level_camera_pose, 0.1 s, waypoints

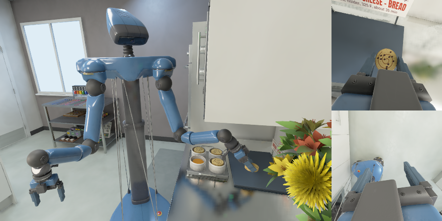R -556 618 613, 0 100 0, -97 0 -23, 94. L 455 571 775, 66 73 -17, -24 -1 -97, 60. Base. Camera 663, -1 30 95, 100 2 0
R361654403500600500403500477094 L614643444566573483476499403060 B500500500

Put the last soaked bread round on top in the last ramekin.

R361655403 L594641451567573485477500403060
